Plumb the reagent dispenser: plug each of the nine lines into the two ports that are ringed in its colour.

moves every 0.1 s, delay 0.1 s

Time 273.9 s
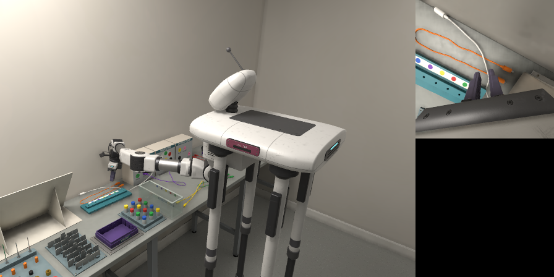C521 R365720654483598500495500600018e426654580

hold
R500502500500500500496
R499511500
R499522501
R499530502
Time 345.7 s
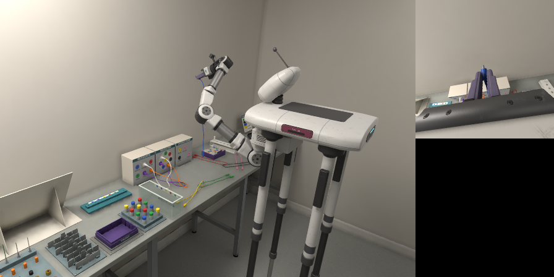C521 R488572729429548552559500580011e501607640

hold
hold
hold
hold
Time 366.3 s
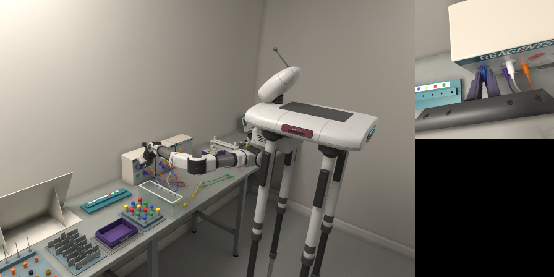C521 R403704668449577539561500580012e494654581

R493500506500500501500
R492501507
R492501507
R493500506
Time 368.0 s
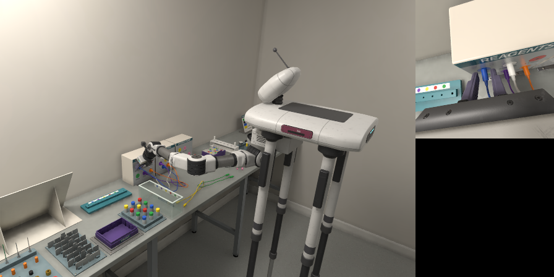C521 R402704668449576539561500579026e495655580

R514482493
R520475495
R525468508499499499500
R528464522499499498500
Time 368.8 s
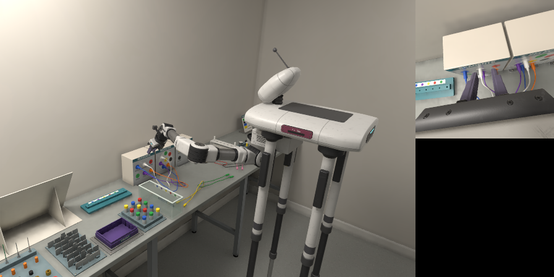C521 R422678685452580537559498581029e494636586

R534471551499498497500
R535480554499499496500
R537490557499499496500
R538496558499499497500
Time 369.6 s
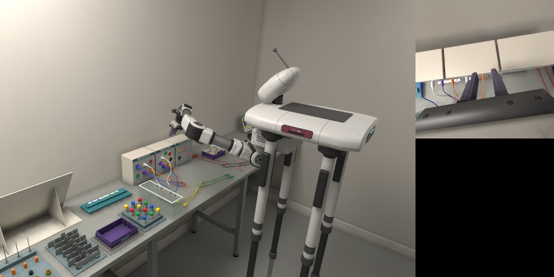C521 R451669734459585532555495584029e490625627

R539500559499499497500
R539501559499499497500
R540500560500499497500
R539500559499499497500
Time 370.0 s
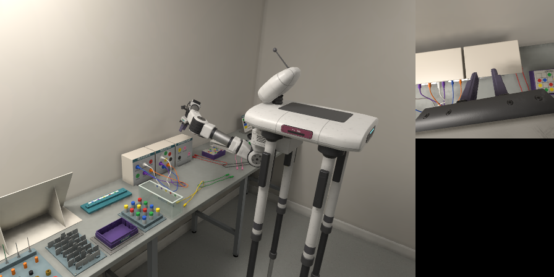C521 R466669759463588531553493584029e496626652

R539500559499499497500
R539500559499499497500
R538504556500499497500
R534511551500499497500
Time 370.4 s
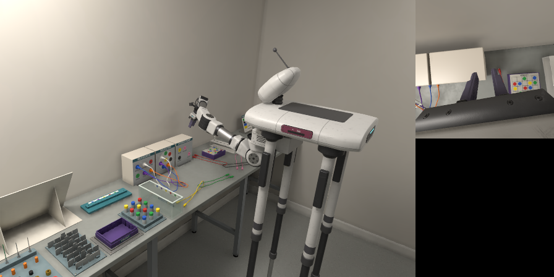C521 R482670787468590529551491585029e511630679

R524527537500499497500
R515543523499499497500
R505558511499498497500
R502567504500499497500
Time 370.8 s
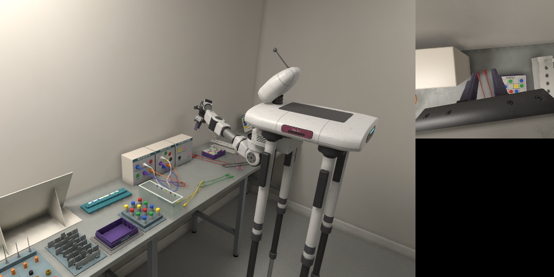C521 R487689796471592527549490587029e522640692

R500569500500499497500
R500563499500499497500
R500548499
R500533499500500499500
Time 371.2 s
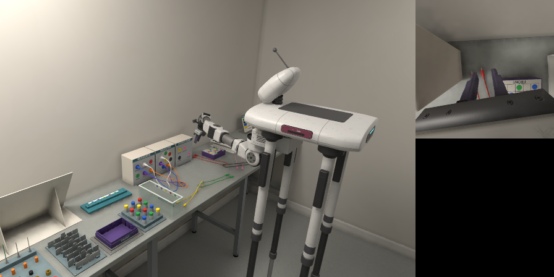C521 R487711796474593527547488587029e520653692

R500516500500500499500
hold
hold
hold
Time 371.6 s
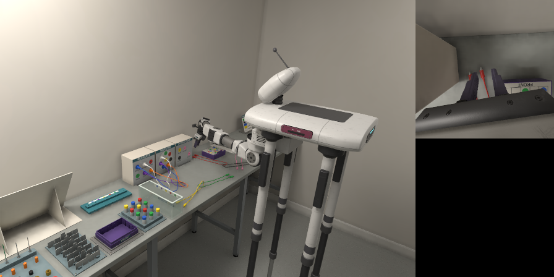C521 R487715796475593527547488587029e520655693

hold
R500509498501499501493
R501520496502498503500
R502532494503497505500
R502537494503496506500
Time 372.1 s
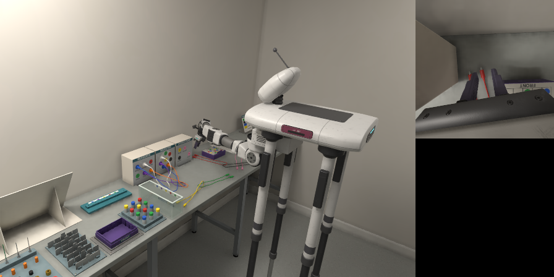C521 R487720795472592528546488588022e517657690

R502534495502497505500
R500525497
R500516498501500501500
R500510499
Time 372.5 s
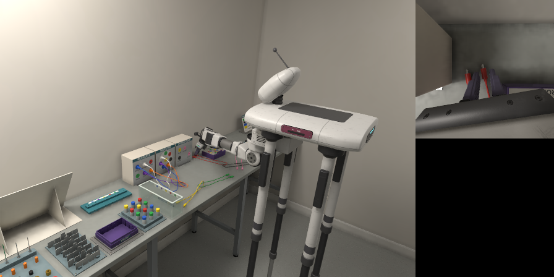C521 R488733794466589528543488589022e517662689

R500504500
R500503500500500500478
hold
hold
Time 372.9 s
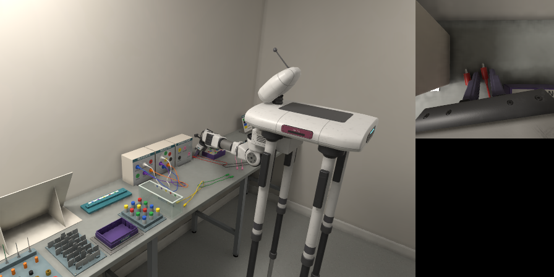C521 R488734793465589529544488589021e516662689

hold
hold
hold
hold
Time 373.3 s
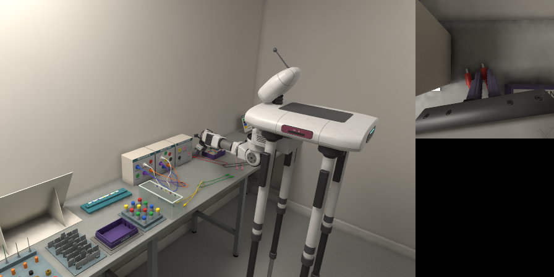C521 R488734793465589529544488589012e516662689

hold
R501497501
R501490501
R502478500
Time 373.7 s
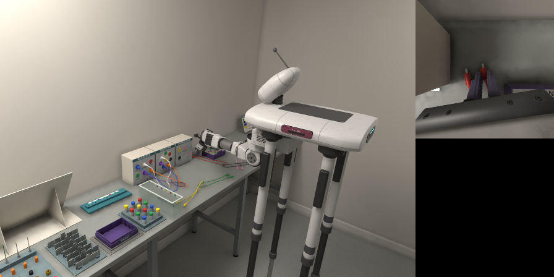C521 R488733794465589529544488589012e516661689

R504467497500500501500
R508456493500501503500
R511448490501502504500
R516442486501503505500e484464483
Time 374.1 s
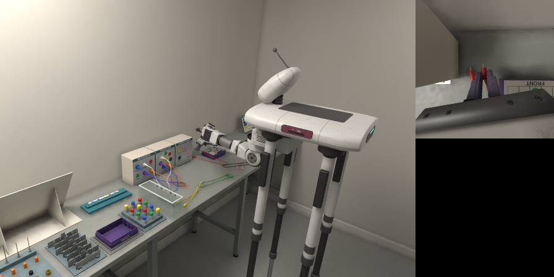C521 R491716791462587530546489588012e511650685

R520440483501503506500
R522438482501503507500
R522438482501503507500
R522437481501504507500
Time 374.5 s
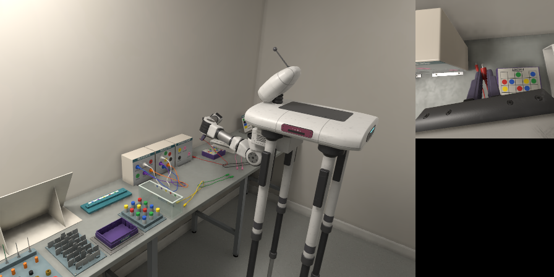C521 R502687783455582534551493586012e508634677

R522437481502504507500e500463484
R523438482502504507500e497479486
R523438482502504507500e496492491
R522438482502503507500e497496494
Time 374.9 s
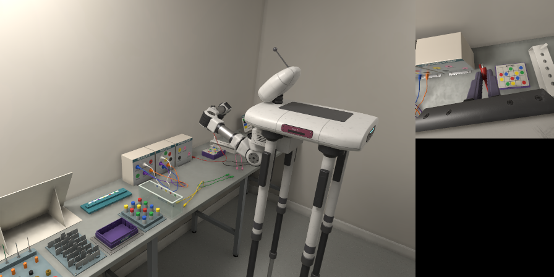C521 R511665777449577538556496583012e507624671

R521437483502503507500e502485493
R519436485503503508500e505484496
R517437486504503508500e506483497
R514439489505502507500e509479496
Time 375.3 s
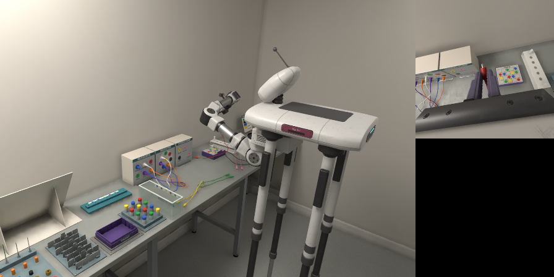C521 R519639770443570544560500580012e508618669

R512439491505500507500e511479498
R510439492505500507500e512484501
R507439493506500507500e512482499
R503439493505500506500e512484500
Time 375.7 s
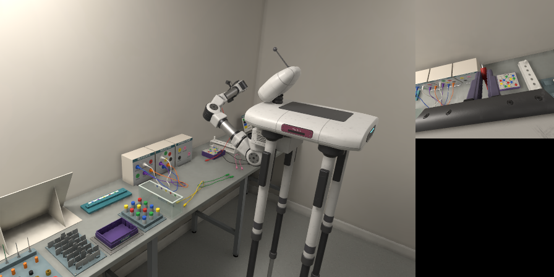C521 R524614767437560549561500579012e513610669

R500439493505500506500e513485502
R496440494504500505500e514484500
R493439495504500504500e515485502
R491439495503500504500e516487505
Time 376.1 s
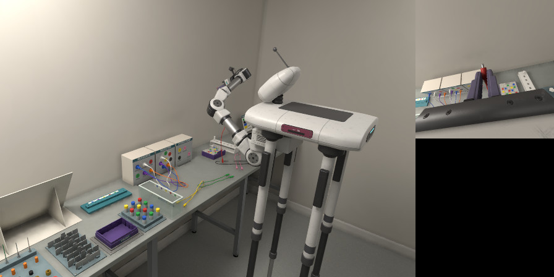C521 R523588764433553552561500579012e518603669

R491441495503500504500e518491510
R492446496503499503500e520495513
R493455496502499503500e520497515
R494467497e517499512
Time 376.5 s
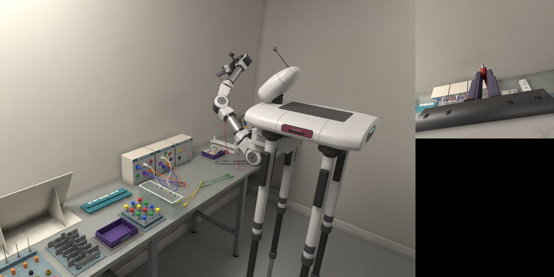C521 R519566761431549553561500579012e526600675

R496479499501500502500e511500508
R498490500e506501504
hold
hold
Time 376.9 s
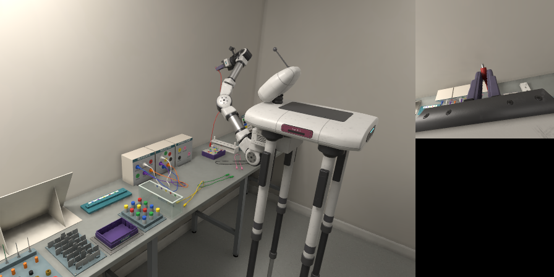C521 R518561761430547553561500579012e529600677

hold
hold
R500500500
hold
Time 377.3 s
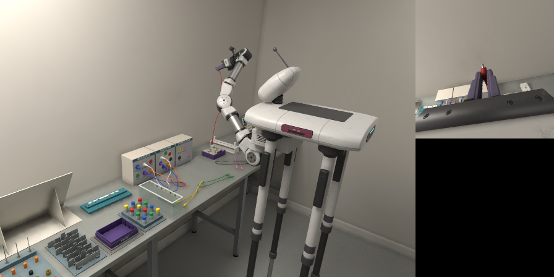C521 R518561761430547553561500579012e529600677

hold
hold
hold
hold
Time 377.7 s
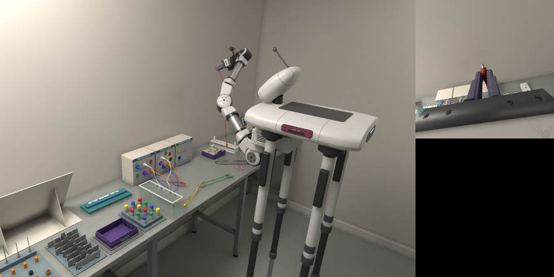C521 R518561761430547553561500579012e529600677

hold
hold
hold
hold
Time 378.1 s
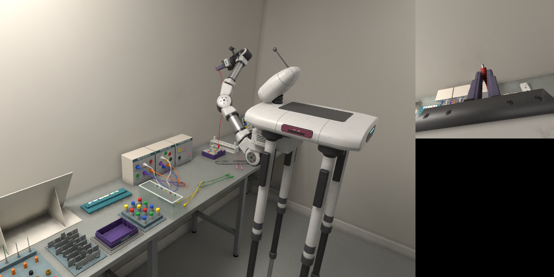C521 R518561761430547553561500579012e529600677

hold
hold
hold
hold
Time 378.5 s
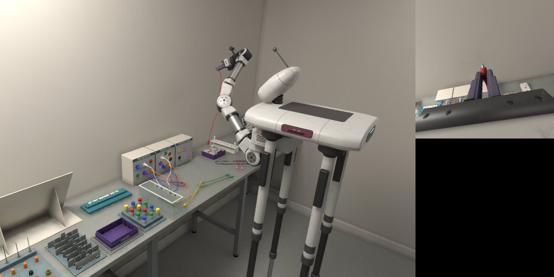C521 R518561761430547553561500579012e529600677

hold
hold
hold
hold
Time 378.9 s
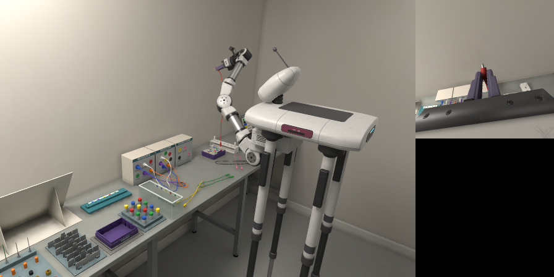C521 R518561761430547553561500579012e529600677

hold
hold
hold
hold
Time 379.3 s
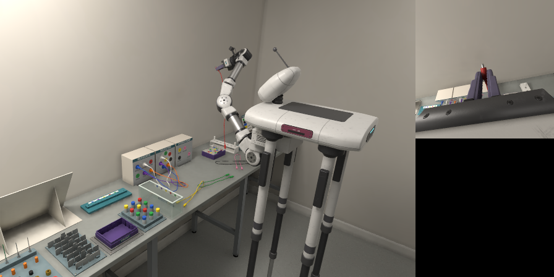C521 R518561761430547553561500579012e529600677

hold
hold
hold
hold
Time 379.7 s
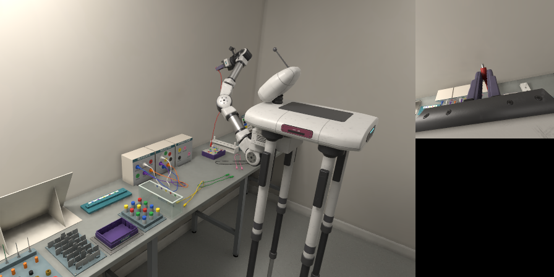C521 R518561761430547553561500579012e529600677

hold
hold
hold
hold
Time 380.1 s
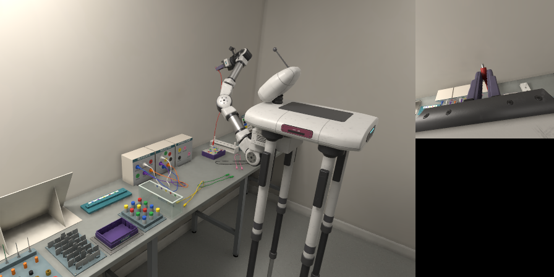C521 R518561761430547553561500579012e529600677

hold
hold
hold
hold
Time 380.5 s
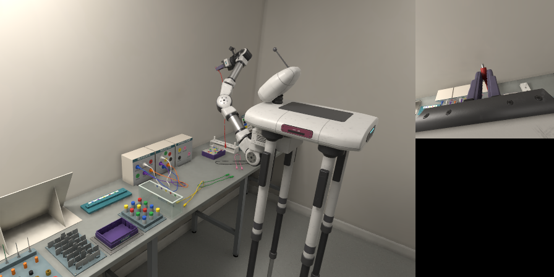C521 R518561761430547553561500579012e529600677

hold
hold
hold
hold
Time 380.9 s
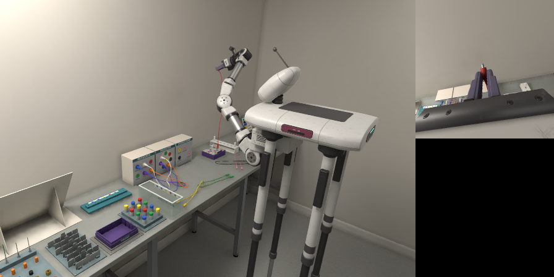C521 R518561761430547553561500579012e529600677

hold
hold
hold
hold
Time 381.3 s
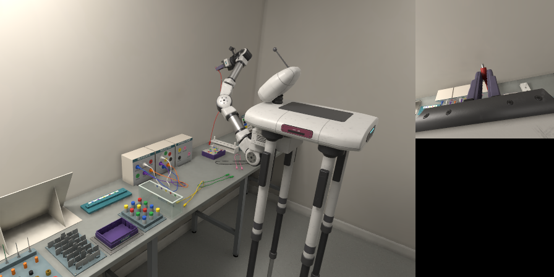C521 R518561761430547553561500579012e529600677

hold
hold
hold
hold
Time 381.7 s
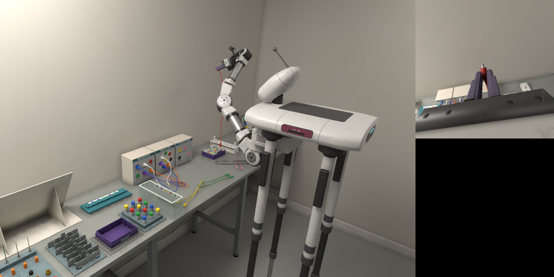C521 R518561761430547553561500579012e529600677

hold
hold
hold
hold
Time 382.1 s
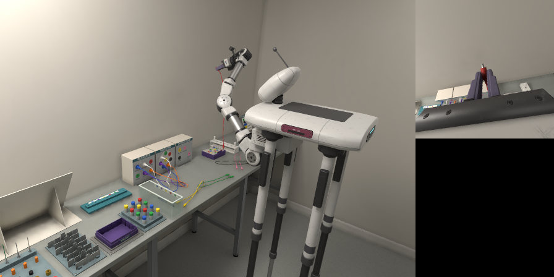C521 R518561761430547553561500579012e529600677

hold
hold
hold
hold
